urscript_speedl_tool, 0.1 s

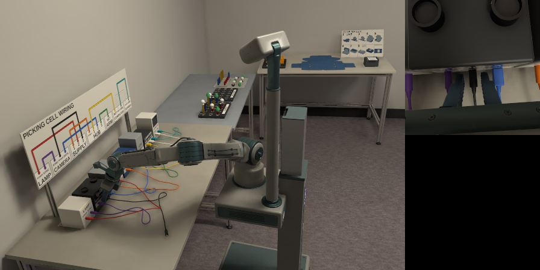R -522 930 1329, -44 89 11, 23 -1 97, 26. Base. Camera 980, -3 44 90, 100 8 0

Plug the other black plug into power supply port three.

speedl(in_tool([-0.043, -0.028, -0.150, 0.10, 0.00, -0.19]), a=5)
rq_move(194)
set_base([0.000, 0.000, 0.00])
